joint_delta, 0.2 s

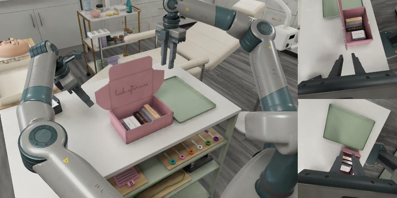R joints 132 38 -111 74 -58 103 -53, 633 -305 1105, -1 5 -100, -100 4 1, 34. L joints 109 13 -93 46 126 -93 -65, 743 44 1026, -9 -41 -91, -98 21 0, 34. Torso joints 524. Base. Camera 45 390 1597, 57 -56 -60, -70 -71 1

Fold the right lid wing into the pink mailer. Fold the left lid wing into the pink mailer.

R476467485443493476566500 L500502500504500501502500 B500500500
